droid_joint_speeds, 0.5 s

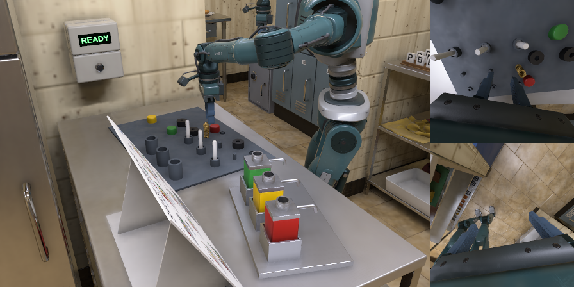R joints -5 101 4 124 99 -83 35, 332 -380 1088, 0 0 -100, 0 -100 0, 110. L joints 89 70 -103 114 84 -78 70, 395 318 986, 0 0 -100, 42 -91 0, 38. Torso joints 490. Base. Camera 74 1440 1475, 24 -86 -45, -97 -25 -2

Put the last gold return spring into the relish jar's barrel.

[0.00, 0.00, 0.00, 0.00, 0.00, 0.00, 0.00, 0.00, -0.07, -0.30, 0.01, -0.15, -0.02, 0.05, 0.16, 0.66, 0.001, 0.000, 0.000, 0.000]
